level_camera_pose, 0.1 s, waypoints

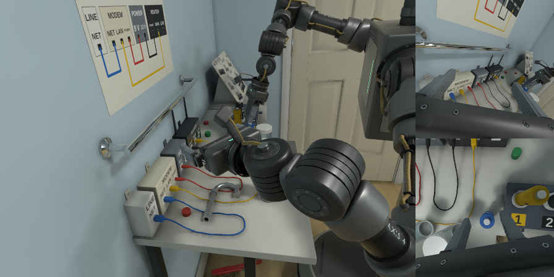R 124 402 951, -34 94 -3, -9 0 100, 57. L -24 254 501, -48 14 87, 86 -12 49, 110. Camera 528, -5 45 89, 99 10 0
R531601488466594497491500600057 L494563375452514587586488549110

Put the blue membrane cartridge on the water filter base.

R531611488466594498493499600057
